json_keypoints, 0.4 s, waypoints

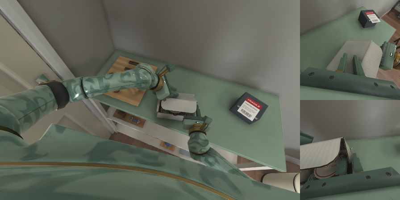R 428 -116 88, 96 12 -24, 13 -99 4, 18. L 445 -8 154, 32 -63 -71, -89 -46 0, 18. Base. Head 15 60. Camera 91 17 665, 48 13 -87, 26 -97 0
{"right": {"points": [312.2, -130.2, 116.8, 425.3, -97.0, 87.3, 430.4, -134.9, 89.0]}, "left": {"points": [406.1, 67.4, 239.1, 427.9, -16.8, 154.2, 461.8, 0.7, 154.2]}, "base": [0.0, 0.0, 0.000], "head": [0.260, 1.048]}

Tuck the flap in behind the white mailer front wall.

{"right": {"points": [294.9, -132.4, 121.5, 407.8, -99.4, 91.1, 412.9, -137.3, 93.1]}, "left": {"points": [405.8, 67.1, 238.1, 427.4, -17.1, 153.1, 461.5, 0.5, 153.1]}, "base": [-0.1, 0.0, 0.000]}
